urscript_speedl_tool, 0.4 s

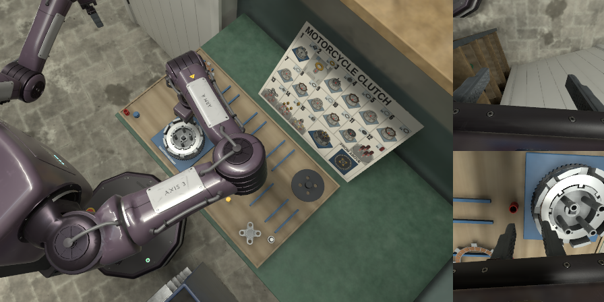R -88 965 373, 0 100 0, -64 0 -77, 36. L -428 929 729, -1 100 0, -39 -1 92, 110. Base. Camera 1056, 1 97 26, 100 -1 0

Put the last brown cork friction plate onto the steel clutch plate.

speedl(in_tool([-0.139, -0.153, 0.039, 0.00, 0.01, -1.02]), a=5) # right
rq_move(190) # right
speedl(in_tool([0.000, 0.003, 0.002, 0.00, 0.00, 0.00]), a=5) # left
rq_move(0) # left
set_base([0.000, 0.000, 0.000])
